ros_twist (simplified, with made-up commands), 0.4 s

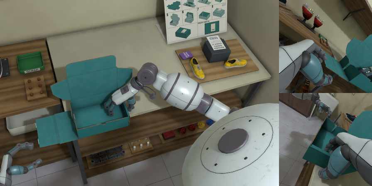R 707 31 832, 0 4 -100, 9 100 3, 68, tips 21 15 153, 30 106 154, 6 101 154. L 614 461 824, 28 -93 -24, -96 -27 -9, 59, tips 21 -18 153, 30 -98 154, 5 -98 154. Base. Camera -12 283 1995, 54 -26 -80, -35 -94 7

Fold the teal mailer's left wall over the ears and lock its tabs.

right_twist: {linear: {x: -0.002, y: 0.003, z: -0.037}, angular: {x: -0.20, y: 0.01, z: 0.00}}
right_gripper: {position: 0.066}
right_thumb: {thumb_x: 0.000, thumb_y: 0.000, thumb_z: 0.000}
right_index: {index_x: -0.001, index_y: -0.009, index_z: 0.000}
right_middle: {middle_x: 0.000, middle_y: 0.000, middle_z: 0.000}
left_twist: {linear: {x: -0.003, y: 0.005, z: -0.003}, angular: {x: 0.00, y: 0.00, z: 0.01}}
left_gripper: {position: 0.060}
left_thumb: {thumb_x: 0.000, thumb_y: 0.000, thumb_z: 0.000}
left_index: {index_x: 0.000, index_y: 0.000, index_z: 0.000}
left_middle: {middle_x: 0.000, middle_y: 0.000, middle_z: 0.000}
cmd_vel: {linear: {x: 0.000, y: 0.000}, angular: {z: 0.000}}
